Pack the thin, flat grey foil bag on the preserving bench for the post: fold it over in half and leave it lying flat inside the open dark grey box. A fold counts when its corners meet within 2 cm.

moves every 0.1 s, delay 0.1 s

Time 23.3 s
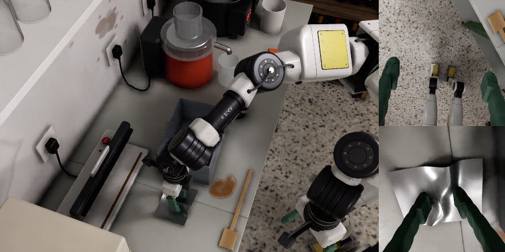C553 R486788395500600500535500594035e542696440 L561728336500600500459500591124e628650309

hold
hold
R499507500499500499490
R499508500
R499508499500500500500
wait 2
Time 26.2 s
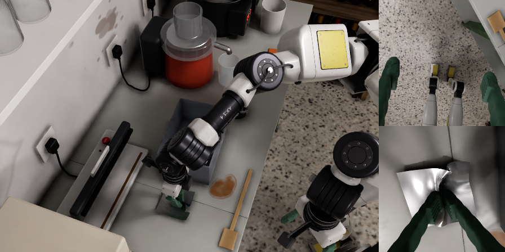C553 R486789394500600500535500594002e541696440 L561728336500600500458500591124e628650309

R500505500500499500500
hold
hold
hold
R500500500
R500499500
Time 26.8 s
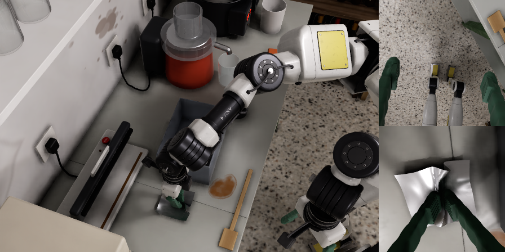C553 R486789394500600500535500594004e542696440 L561728336500600500458500591124e628650309

R500495500500500500497
R500490501
R500485501
R500483500500500500505
R501480500499500502500
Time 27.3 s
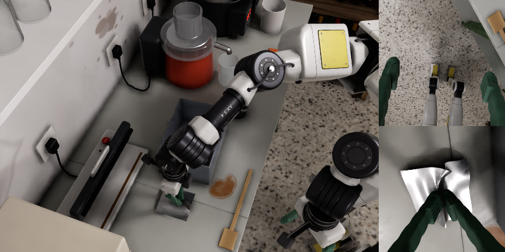C553 R486785395500600500535500594002e542694440 L560728336500600500458500591124e628650309

R501478500499500504500
R502477501498500506500
R503477501498500509500
R503476501497500510500
R503477500497500509500
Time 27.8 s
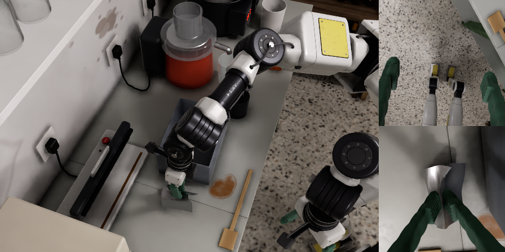C553 R486773395490599497534506594003e541683451 L560728336500600500458500591124e628650309

R502481500498500508500
R502487500498500506500
R501494500
hold
R500501500
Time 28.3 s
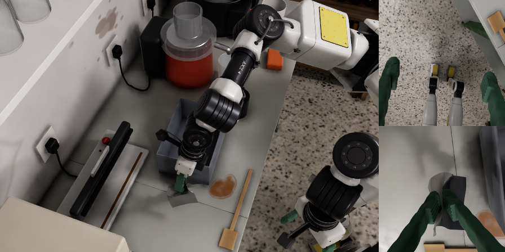C553 R487764395477597493533514593003e541677462 L560728336500600500459500591124e628650309

hold
hold
hold
hold
R500494501499500500500
R500487502497499500500
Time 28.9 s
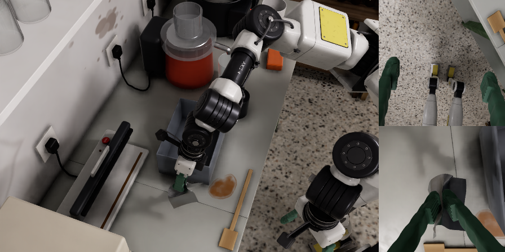C553 R487764395478597493533514593003e541677462 L560728336500600500459500591124e628650309

R499480503495499500500
R499474504493498499500
R500467508490498498500e503487532
R501465514489498498500
R504468522488497499500
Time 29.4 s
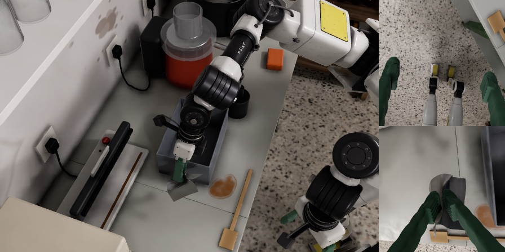C553 R487752397479596482531524592003e542672473 L560728336500600500459500591124e628650309

R507475529489497498500
R508482534490497498500
R509489537490497498500
R510495539491498498500
R510501538493498498500 L500500500
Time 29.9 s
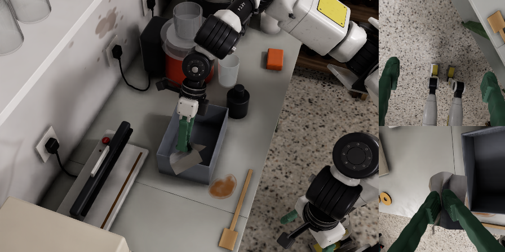C553 R491739413482591461527542587003e546674504 L560728336500600500459500591124e628650309

R509511532495498499500e508526542
R507523525496499499500
R503533516
R501537507
R501533502
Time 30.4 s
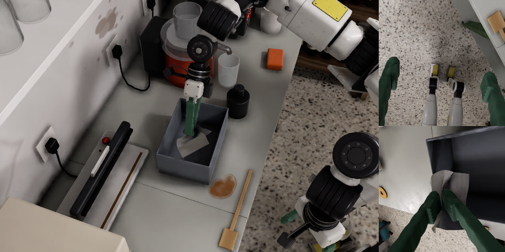C553 R495748429485587453526550583003e550687526 L560728336500600500458500591124e628650309

R501523501
R501512501
hold
R500500500
hold
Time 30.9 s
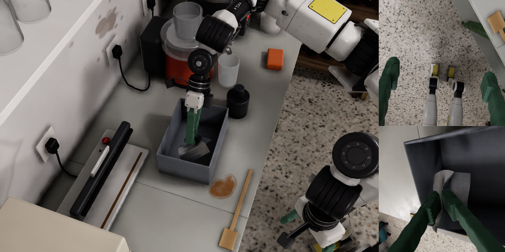C553 R496758430485587453526550583003e549692528 L560728336500600500458500591124e628650309

hold
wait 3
R498502502496500501500
R496505505493500502500
R494508509489500503500
R493510510487500504500
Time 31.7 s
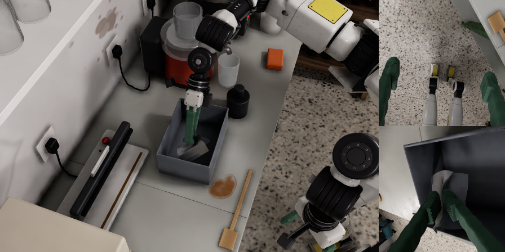C553 R494760431483583447525556579004e551695531 L560728336500600500459500591124e628650309

R495515510489500503500
R498517508493500502500
R502515510498500501500
R505511516502500499500e508499508
R506509519506500498500e504495505
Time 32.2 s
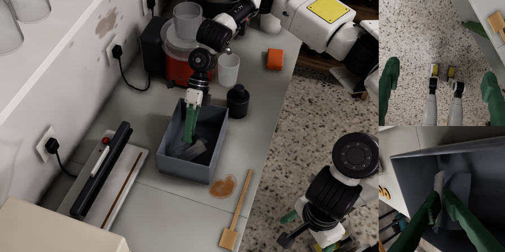C553 R494768437480575437522566572003e558705543 L560728336500600500459500591124e628650309

R506508519508500498500
R504508514507500498500
R503507510506500498500
R501503505
hold
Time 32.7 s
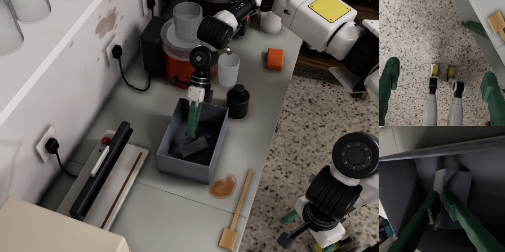C553 R496772445483582446524557579003e559704543 L560728336500600500459500591124e628650309

hold
hold
R500500500
hold
hold
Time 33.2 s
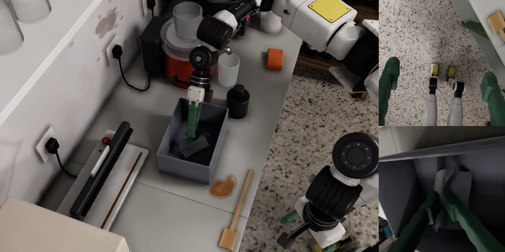C553 R496772446483582446525557579003e558703543 L560728336500600500458500591124e628650309

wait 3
R499498496498500500500
R498496492494500501500
R498494488490500503500
R497492484488500504500
R496494483486500504500
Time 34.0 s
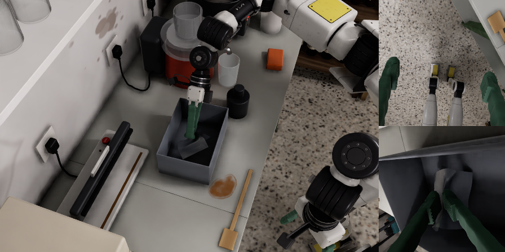C553 R495770442481577439523563574003e560705545 L560728336500600500459500591124e628650309

R496499484486500504500
R497506489490500504500
R498511495495500502500
R502511504501500500500
R504509513507500498500
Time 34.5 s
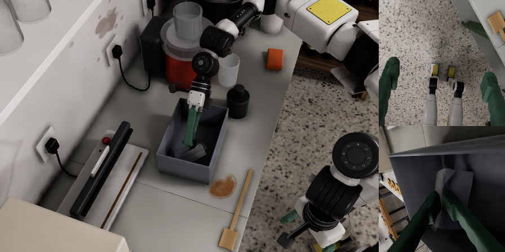C553 R493771435477563426519577561003e563711548 L560728336500600500459500591124e628650309

R505507517511500496500
R505506516512500496500
R504505512511500497500
R503504508509500497500
R501502504
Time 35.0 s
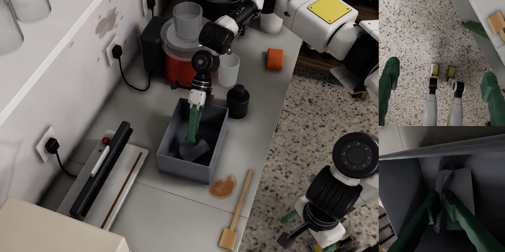C553 R496775443481576438523565573004e561708546 L560728336500600500458500591124e628650309

hold
hold
R500500501
hold
R500500500
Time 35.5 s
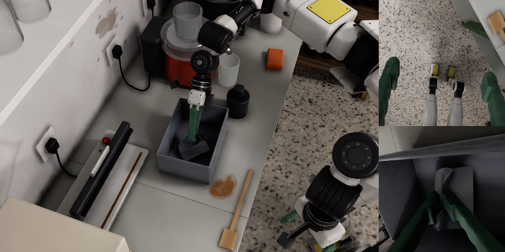C553 R496776444482579442524561575003e560707545 L560728336500600500459500591124e628650309

R500500500501500500500
R500496499504500500500
R500491499507499499500e491485489
R500486499512499498500
R500482499516499498500
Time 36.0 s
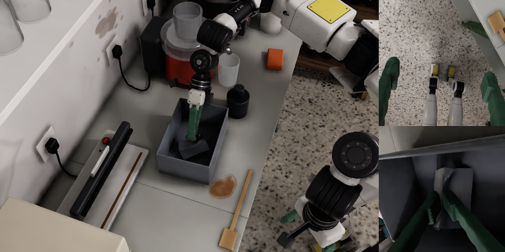C553 R496773444483584448524555580004e558704542 L560728336500600500458500591124e628650309

R500484500518498499500
R501489502518496499500
R502493504518495500500
R502496505518495500500
R501496505518496500500e490471461
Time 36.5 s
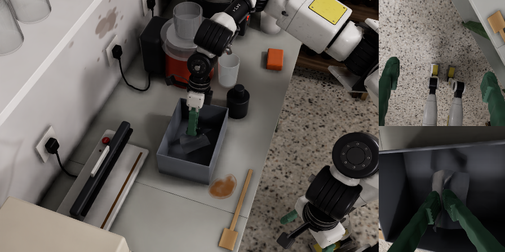C553 R497766445487596476519526595003e548690525 L560728336500600500458500591124e628650309

R502497504518495501500e494467459
R502496504518495501500e497469460
R502498506518496500500e498473458
R501500507518497500500e497480457
R502503507518497500500e497485456
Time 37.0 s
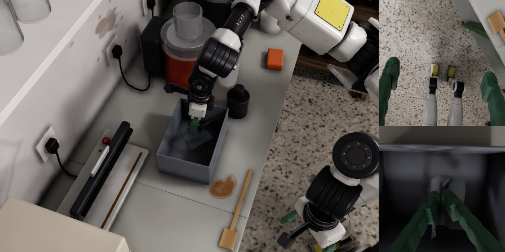C553 R498765448487599508510493599003e545674503 L560728336500600500458500591124e628650309

R503505506518497500500e499486453
R502504506518498500500e502486450
R502504507518498500500e504489449
R502505506517498500500e504494450
R501512503513499501500e500504461
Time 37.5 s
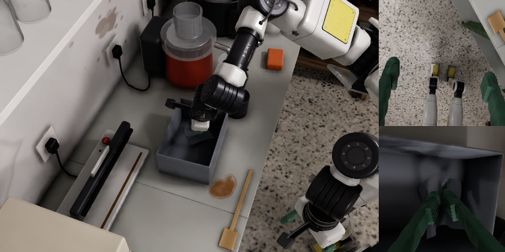C553 R499767452486591540505460592003e545667477 L560728336500600500458500591124e628650309

R500520499507499501500e496512475
R498521496503499500500
R497517493
R498512492
R499508494
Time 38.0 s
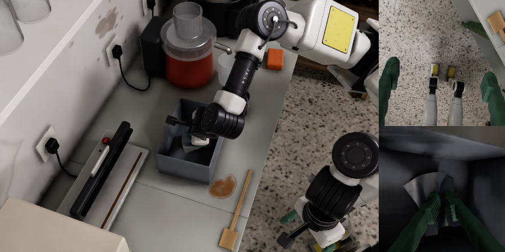C553 R498776450485586549505451587003e544672464 L560728336500600500458500591124e628650309

R499503497
R500501499
hold
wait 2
R500495501502498501500
R501490502503496501500
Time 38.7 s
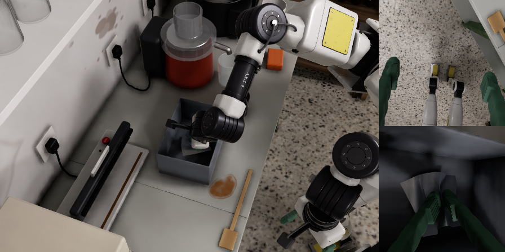C553 R498778449485586549504451587003e543673462 L560728336500600500459500591124e628650309

R503484503505493502500
R504480505506491502500
R504478506507490503500e512480497
R504479506507490503500e513479496
R504484505505492502500e510485498
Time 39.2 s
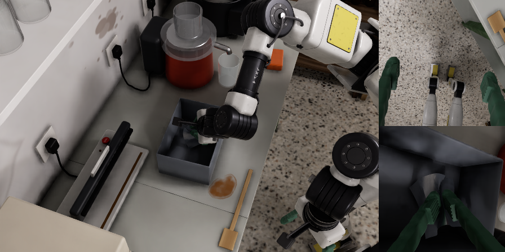C553 R499769451474580554495443582003e547666461 L560728336500600500458500591124e628650309

R503489503504494501500e507490500
Re504495499
hold
R500500500
hold
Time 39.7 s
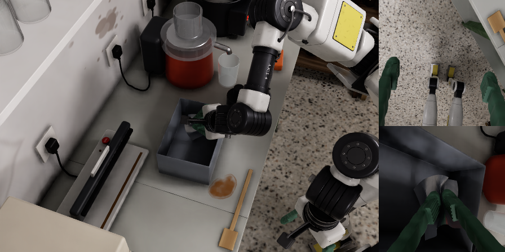C553 R501764453467576556488438578003e550661460 L560728336500600500459500591124e628650309

hold
hold
hold
R499495498496502499500
R498489496493503498500
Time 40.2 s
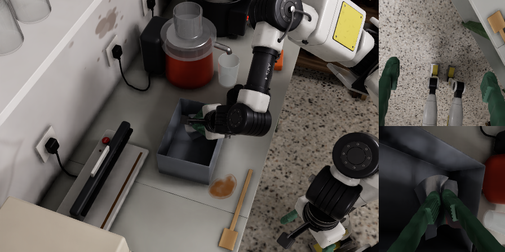C553 R501763452468577556488439578003e550661460 L560728336500600500459500591124e628650309

R497484494489505497500
R497480493486507497500
R497478492485508496500
R497478491485508496500
R496479491485508496500
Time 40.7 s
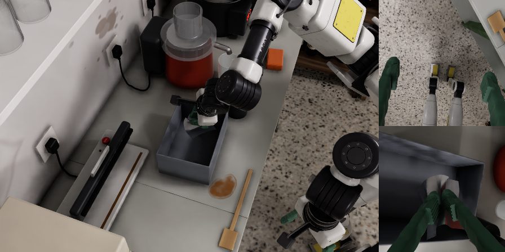C553 R499753449479590539496460591003e552657472 L560728336500600500458500591124e628650309

R495480489484508497500
R495484486484507498500e498504525
R494487483484506498500e496508524
R493490482483505498500
R493490481483505499500
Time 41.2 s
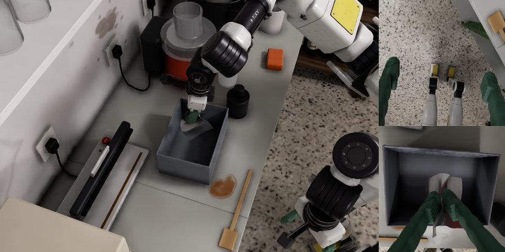C553 R496743441487598512507489599003e552657486 L560728336500600500459500591124e628650309

R494489481483505499500
R494489481483505499500
R493490481483505499500
R492491480483505500500
R492495476483504501500
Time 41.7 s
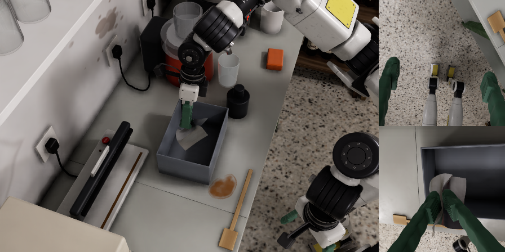C553 R492738430488597481517521596003e551662498 L560728336500600500458500591124e628650309

R491499473483503501500e491527523
R490501472482503501500e489532522
R490502472482503502500e489536522
R490502471482503502500e489539519
R491505473482503502500e492538519
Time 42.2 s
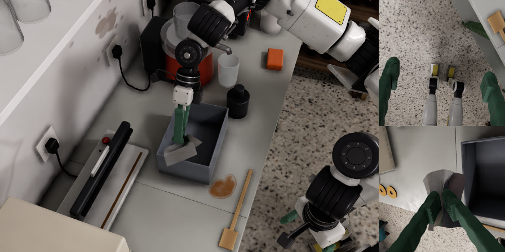C553 R487737415484586452522551583004e546676509 L560728336500600500459500591124e628650309

R493516480484502503500
R496527488486501503500
R499527495489500503500
R500514499
hold
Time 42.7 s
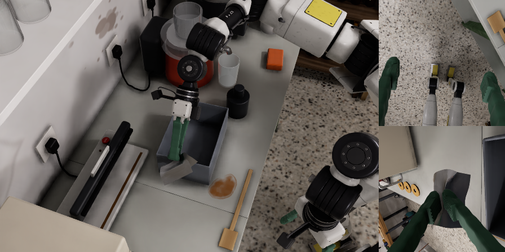C553 R484747407479571433522570568003e544695520 L560728336500600500458500591124e628650309

hold
hold
R500501501
R500500500
hold
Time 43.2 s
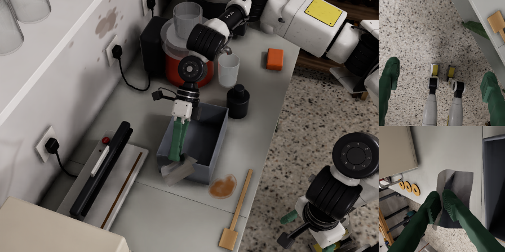C553 R485747407478571433521571567003e544696521 L560728336500600500458500591124e628650309

hold
R500500500
hold
hold
hold
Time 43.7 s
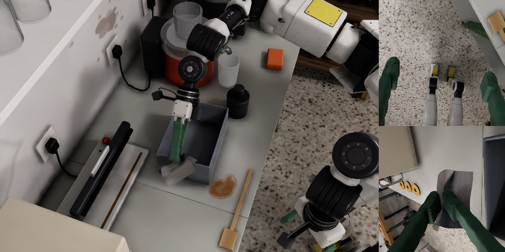C553 R485747407478571433521571567003e544696521 L560728336500600500459500591124e628650309

hold
hold
hold
R499505500499500500500
R500511500497500501500
R501515503496500501500
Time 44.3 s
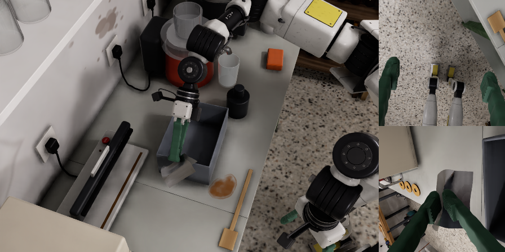C553 R484749407478570432521571567003e544697521 L560728336500600500459500591124e628650309

R502516508496500501500
R504512515497500501500
R507508520
R508505523499499500500
R508504523499499500500
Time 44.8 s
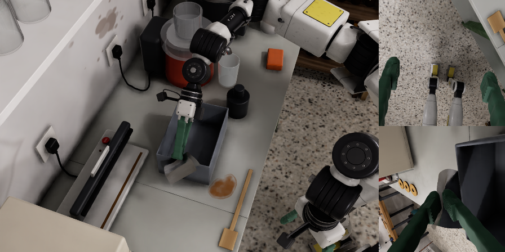C553 R487755414477566428520575563003e548703530 L560728336500600500459500591124e628650309

R507503523498500500500
R506504523
R506508521
R505512517
R504514511
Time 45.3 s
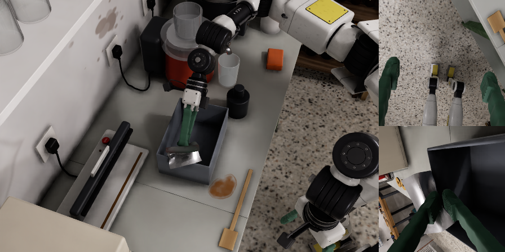C553 R491758427477564427520576561004e556707541 L560728336500600500459500591124e628650309

R502512506
R501507503
hold
hold
hold
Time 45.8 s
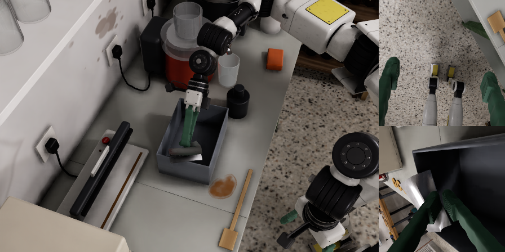C553 R492763429477565427520576562003e558710544 L560728336500600500459500591124e628650309

hold
hold
hold
hold
hold
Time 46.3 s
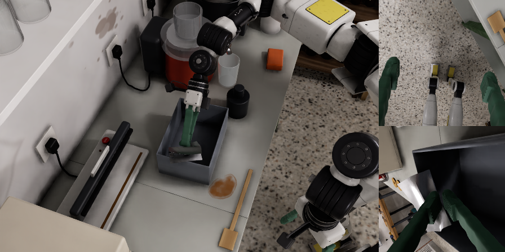C553 R492762429477565427520576562003e558710543 L560728336500600500459500591124e628650309

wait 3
R500505501
R500511502
R501517504e502503503
R501521505502500500500e500500501
R501523504506500499500
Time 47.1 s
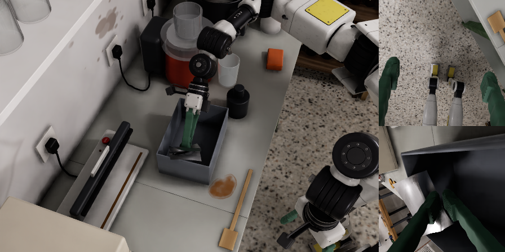C553 R492768430478565428520576562004e558711544 L560728336500600500458500591124e628650309

R501524503509500498500
R501523504511500496500
R502520506513500496500
R503516508514500496500
R503513510513500496500
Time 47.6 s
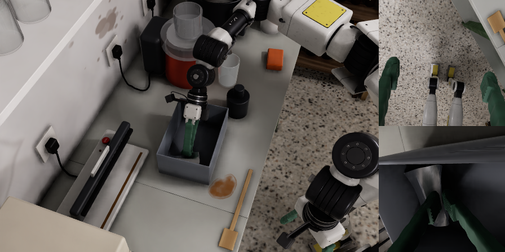C553 R493780433482579441523561575003e553709538 L560728336500600500459500591124e628650309

R504509512512500497500
R504507514510500497500
R503505512507500498500
R503504508505500498500
R502502504503500499500
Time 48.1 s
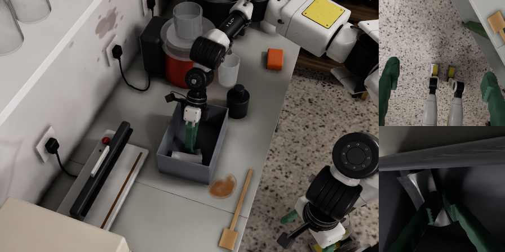C553 R495785440486589456526546585003e549705532 L560728336500600500458500591124e628650309

hold
hold
hold
hold
hold
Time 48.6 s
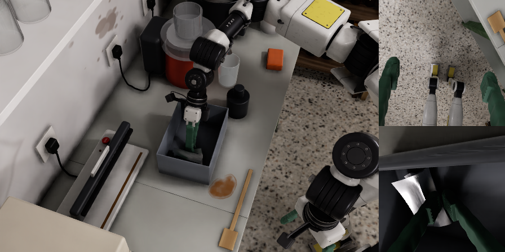C553 R495785440487590458527544586003e549705531 L560728336500600500459500591124e628650309

R501499501500500500521
R502498503
R502497506
R502496508
R503494510501500499500
R503492510502500499500
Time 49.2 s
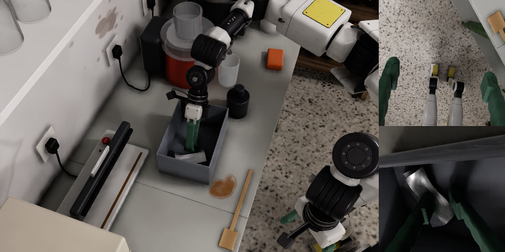C553 R496784442487590458526544586024e550705533 L560728336500600500459500591124e628650309

R503489508503500499500
R503485506504499499500
R504479505505497499500e498485494
R504475505505494499500e497481489
R504476502505490499500e495482486
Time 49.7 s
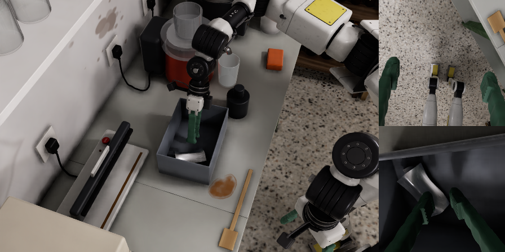C553 R498776447489592463525539589024e551700533 L560728336500600500459500591124e628650309

R504480498505486499500e493482482
R502482496505485499500
R502482495505485499500
R502485496504488499500e495480480
R502490498503492499500e499482487
